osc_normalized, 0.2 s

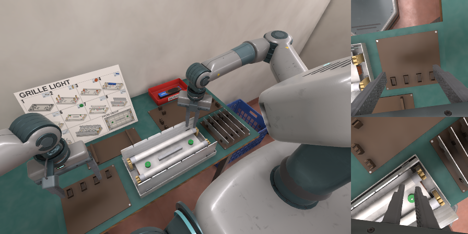R 467 -126 115, 0 1 -100, -68 -74 0, 22. L 395 344 166, 0 0 -100, -3 100 0, 100. Base. Camera 54 221 734, 57 -37 -73, -51 -86 3

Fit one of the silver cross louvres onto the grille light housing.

[-0.066, -0.246, -0.064, 0.002, -0.002, 0.361, 0.66, 0.000, 0.000, 0.000, 0.000, 0.000, 0.000, -0.56, 0.000, 0.000, 0.000]
